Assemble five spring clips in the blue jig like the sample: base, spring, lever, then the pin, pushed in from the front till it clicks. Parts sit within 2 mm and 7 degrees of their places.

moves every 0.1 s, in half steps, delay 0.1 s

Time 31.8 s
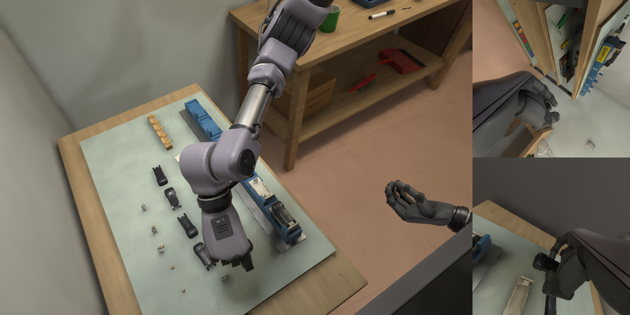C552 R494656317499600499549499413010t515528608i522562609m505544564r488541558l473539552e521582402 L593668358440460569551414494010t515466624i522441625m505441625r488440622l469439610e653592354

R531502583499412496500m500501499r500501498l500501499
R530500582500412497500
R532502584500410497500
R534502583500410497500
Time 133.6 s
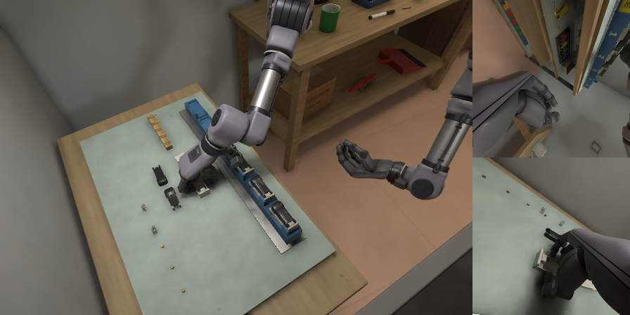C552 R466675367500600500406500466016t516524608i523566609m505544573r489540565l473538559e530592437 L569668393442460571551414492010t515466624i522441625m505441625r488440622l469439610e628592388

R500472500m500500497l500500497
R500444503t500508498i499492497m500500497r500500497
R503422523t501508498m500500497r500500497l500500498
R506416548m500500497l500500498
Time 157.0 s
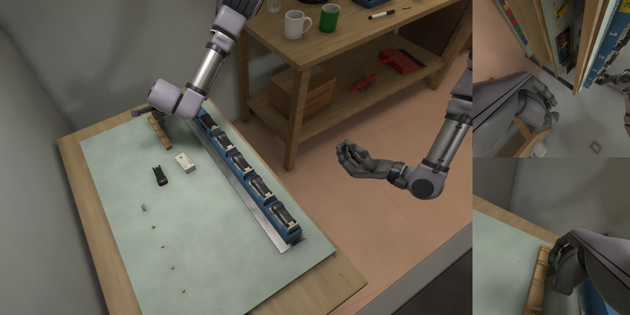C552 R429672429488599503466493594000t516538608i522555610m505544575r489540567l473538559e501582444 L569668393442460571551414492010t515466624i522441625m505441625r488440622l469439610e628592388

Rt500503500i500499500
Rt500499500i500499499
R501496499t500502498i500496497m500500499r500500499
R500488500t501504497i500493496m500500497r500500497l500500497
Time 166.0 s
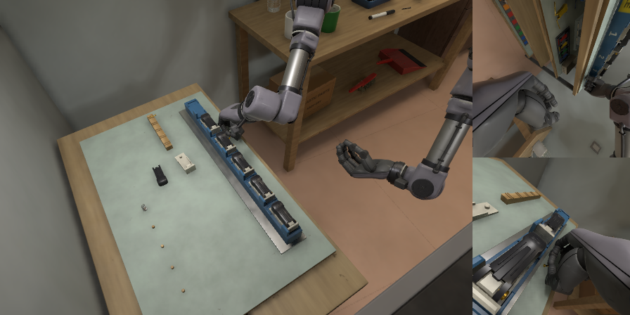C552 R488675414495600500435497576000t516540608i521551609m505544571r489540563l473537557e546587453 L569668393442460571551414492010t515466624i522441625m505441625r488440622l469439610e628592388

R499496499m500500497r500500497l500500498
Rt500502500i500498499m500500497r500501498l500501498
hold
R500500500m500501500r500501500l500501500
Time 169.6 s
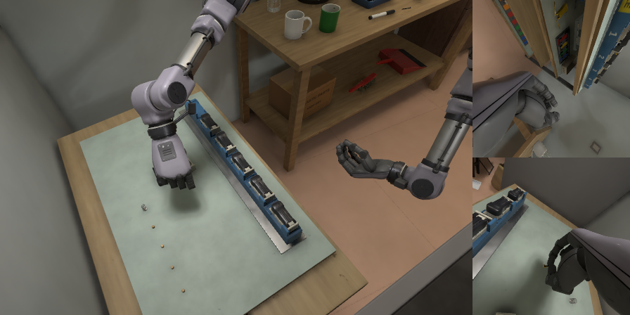C552 R460658358500600500538500407000t515540608i521551609m505544565r488542559l472539553e494580439 L569668393442460571551414492010t515466624i522441625m505441625r488440622l469439610e628592388

R501570493
R501550501
R499522501501500501500
R499504501
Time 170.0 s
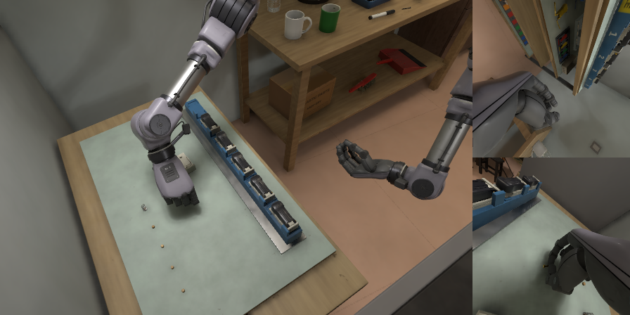C552 R460672355500600499549499413000t515540608i521551609m505544565r488542559l472539553e495583423 L569668393442460571551414492010t515466624i522441625m505441625r488440622l469439610e628592388

Rt502502499i500497498
Rm500500501r500499501l500500501
R500500500m500500502
Rt501502499l500499502
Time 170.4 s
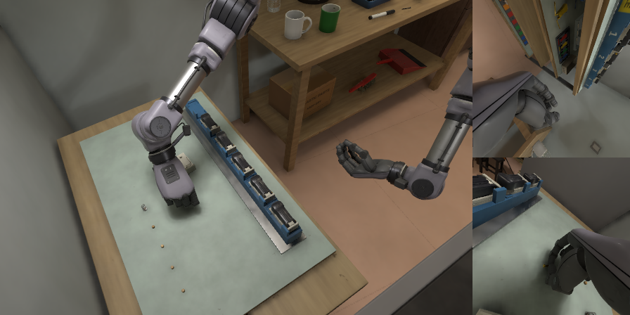C552 R460673356500600500549500413000t515540608i521551610m505544566r488542559l472539553e495583423 L569668393442460571551414492010t515466624i522441625m505441625r488440622l469439610e628592388

R497500500
hold
hold
hold
R500504503
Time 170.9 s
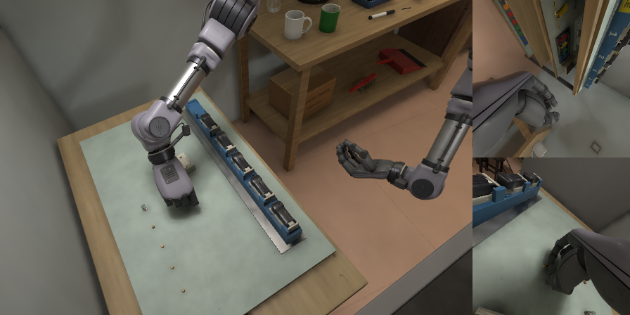C552 R460673356500600500549500413000t515540608i521551609m505544567r488541559l473538555e495583423 L569668393442460571551414492010t515466624i522441625m505441625r488440622l469439610e628592388

R500510503
R501512504
R501512504
hold
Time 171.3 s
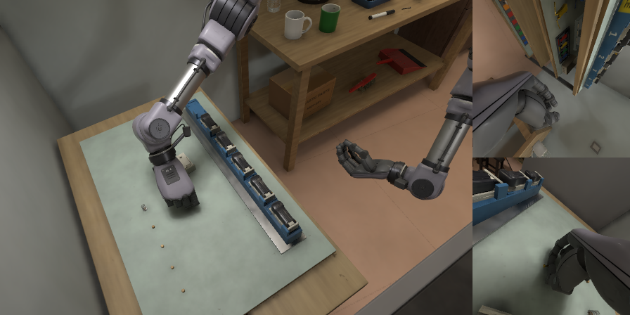C552 R460675356500600500549500413000t515540608i521551609m505544567r488541559l473538555e495583422 L569668393442460571551414492010t515466624i522441625m505441625r488440622l469439610e628592388

hold
hold
Rt501501499i500499499
Rt500501500i500500501
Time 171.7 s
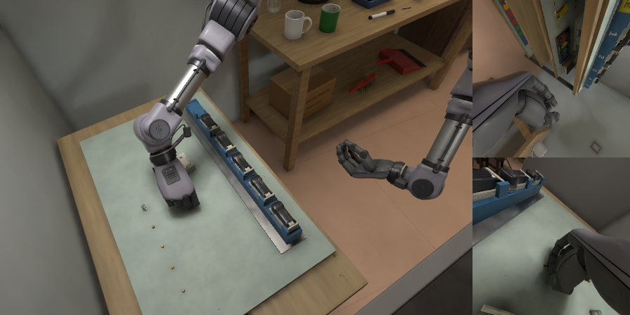C552 R460675357500600500549500413000t515540608i521551609m505544567r488541559l473538555e495583421 L569668393442460571551414492010t515466624i522441625m505441625r488440622l469439610e628592388

Rt500499500i500501500
Ri500501500
Rt500498500i500502500
Rt500498500i500502500
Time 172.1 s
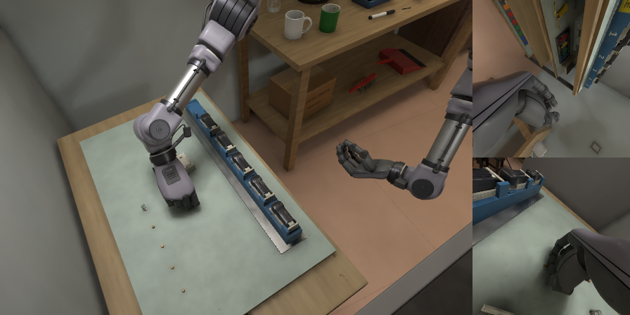C552 R460675357500600500549500413000t515539608i521552610m505544567r488541559l473538555e495583421 L569668393442460571551414492010t515466624i522441625m505441625r488440622l469439610e628592388

Rt500495500i500506500m500500502r500500502l500500501
Rm500500504r500499504l500499503
Rm500500505r500499505l500499504
Ri500502500m500500504r500499504
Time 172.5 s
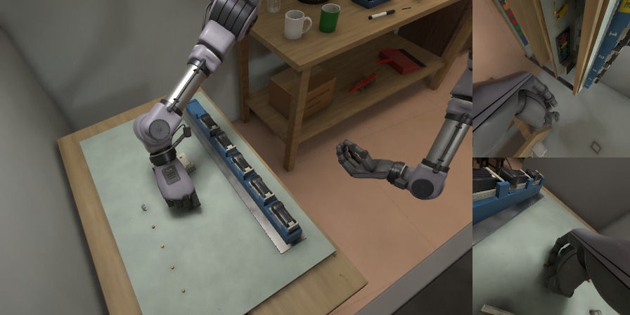C552 R460675357500600500549500413001t515535608i522557610m505544570r489540562l473538557e495583421 L569668393442460571551414492010t515466624i522441625m505441625r488440622l469439610e628592388

R500492500m500500503l500500502
R500474500
R499464501501514499500i500501500r500500501
R499462504501536499500
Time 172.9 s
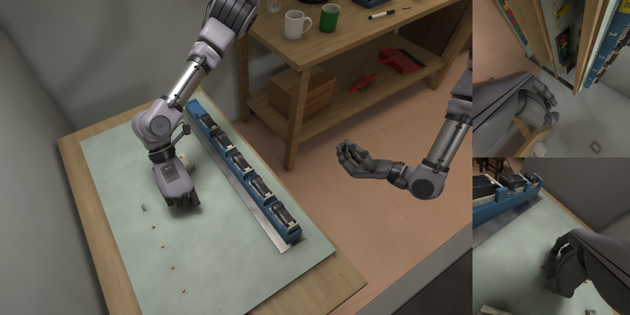C552 R460671356500600500546500411002t515534608i522559610m505544574r489540565l473537559e495583426 L569668393442460571551414492010t515466624i522441625m505441625r488440622l469439610e628592388

R503470506500558497500
R506484506500572497500
R506496506500582497500
R506500506499586499500
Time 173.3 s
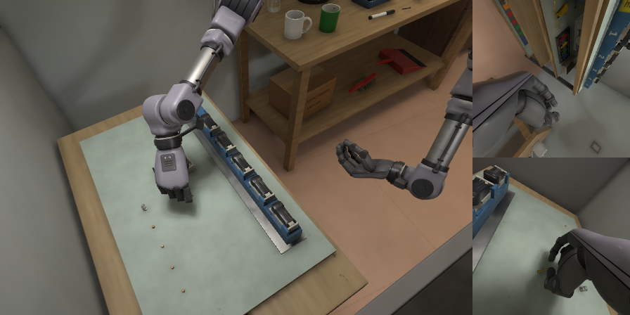C552 R460666358502600501506501400003t515534608i522559610m505544574r489540566l473537559e499583438 L569668393443460571551414492010t515466624i522441625m505441625r488440622l469439610e628592388

R504500507499586499500
R503500506500584500500
R504500504500584500500
R504500504500588500500
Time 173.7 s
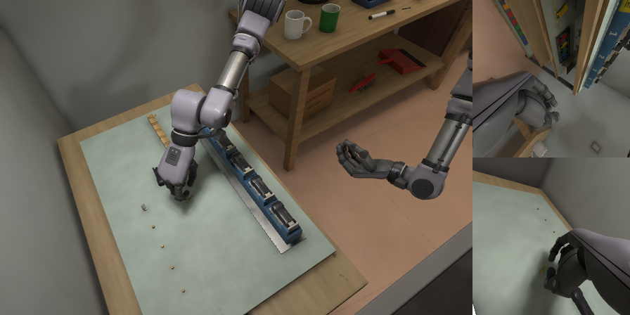C552 R461666359504600499447501415003t515534608i522559610m505544574r489540566l473537559e513588442 L569668393443460571551414492010t515466624i522441625m505441625r488440622l469439610e628592388

R504500507500588500500
R503500506500586500500
R503502506500586500500
R504504507500586500500
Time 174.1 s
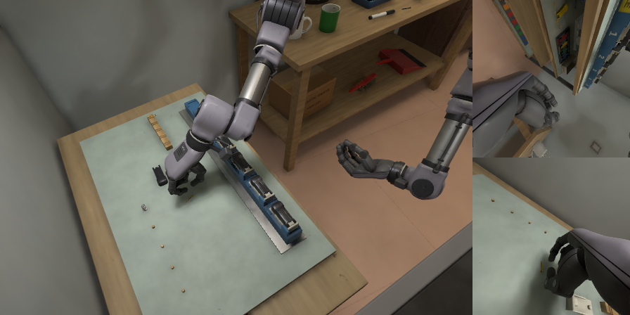C552 R462666360503600496407502464003t515534608i522559610m505544574r489540566l473537559e524591438 L569668393442460571551414492010t515466624i522441625m505441625r488440622l469439610e628592388

R506504506500586500500
R506504506500588500500
R504504504500586500500
R503504506500586500500
